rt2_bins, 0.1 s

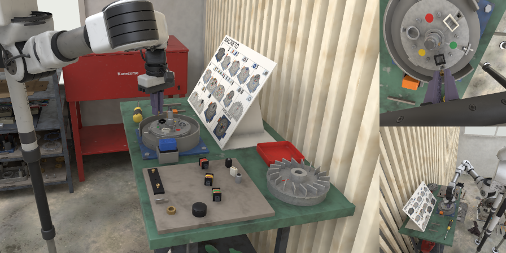R 543 165 77, 1 0 -100, -72 -70 -1, 8. Base. Camera 636 -888 519, 1 90 -43, 100 0 2

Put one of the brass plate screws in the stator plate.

0 128 128 124 128 128 128 254 128 128 128
